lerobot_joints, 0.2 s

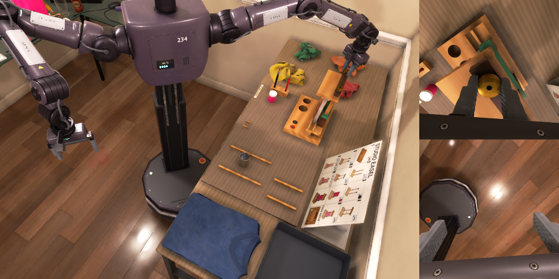R joints 12 118 -19 129 -68 17 125, 321 -400 1159, 0 0 -100, 0 -100 0, 110. L joints -22 111 -69 46 4 63 16, 153 839 1123, -1 -1 -100, 100 8 -1, 27. Torso joints 900. Base. Camera 999 -154 2000, -57 21 -80, 30 95 3
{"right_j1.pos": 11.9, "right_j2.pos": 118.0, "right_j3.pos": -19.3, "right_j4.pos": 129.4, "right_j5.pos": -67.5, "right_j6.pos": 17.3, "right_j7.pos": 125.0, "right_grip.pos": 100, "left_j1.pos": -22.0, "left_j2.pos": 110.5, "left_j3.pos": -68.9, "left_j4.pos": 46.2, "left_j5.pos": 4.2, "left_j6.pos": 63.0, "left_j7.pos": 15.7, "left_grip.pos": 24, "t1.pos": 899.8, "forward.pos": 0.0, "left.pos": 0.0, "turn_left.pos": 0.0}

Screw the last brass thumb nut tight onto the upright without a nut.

{"right_j1.pos": 11.9, "right_j2.pos": 118.0, "right_j3.pos": -19.2, "right_j4.pos": 129.5, "right_j5.pos": -67.6, "right_j6.pos": 17.4, "right_j7.pos": 125.0, "right_grip.pos": 100, "left_j1.pos": -22.9, "left_j2.pos": 110.3, "left_j3.pos": -68.9, "left_j4.pos": 45.7, "left_j5.pos": 6.1, "left_j6.pos": 63.1, "left_j7.pos": 12.8, "left_grip.pos": 0, "t1.pos": 899.7, "forward.pos": 0.0, "left.pos": 0.1, "turn_left.pos": 0.0}
